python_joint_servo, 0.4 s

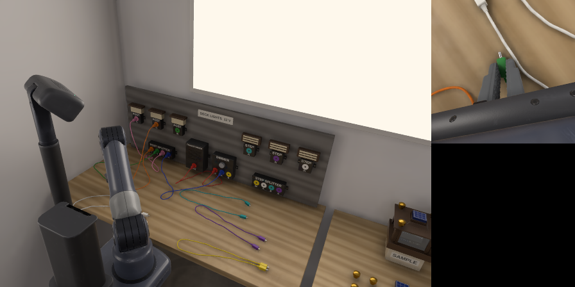R joints -50 57 64 -8 84 165, 384 335 20, -18 -42 -89, -92 39 0, 12. Torso joints 425. Base. Camera -566 -613 1037, 79 38 -49, 45 -89 4
arm.servo_j([-0.868, 1.002, 1.123, -0.140, 1.473, 2.882])
arm.gripper.move(0.012)
torso.move(0.425)
base.move(0.000, 0.000, 0.000)

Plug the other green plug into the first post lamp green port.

arm.servo_j([-0.842, 0.897, 1.093, -0.266, 1.555, 2.611])
arm.gripper.move(0.000)
